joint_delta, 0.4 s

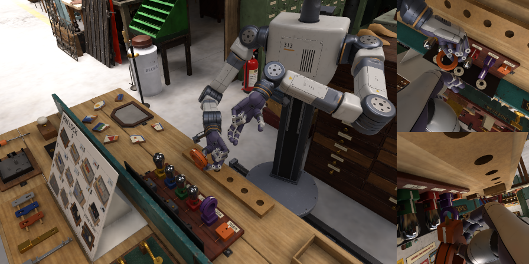R joints 22 28 -27 102 34 -28 -130, 677 -142 130, 96 5 26, 13 78 -62, 6, tips 15 36 124, 24 58 125, 6 57 125, -10 42 56, -22 41 51. L joints 78 14 -73 105 26 -86 -50, 622 -23 258, 93 33 -17, -16 76 63, 85, tips 15 3 124, 24 -97 125, 7 -97 126, -10 -40 66, -21 -39 59. Torso joints 706. Base. Camera 1260 206 794, -67 -42 -61, -49 87 -6

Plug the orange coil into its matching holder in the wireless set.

R585412424513260228457494t501514495i499494498m500494498r500500501l501500500 L463438600394495452694500t500500500i500500500m500500500r500500500l500500500 B500500500
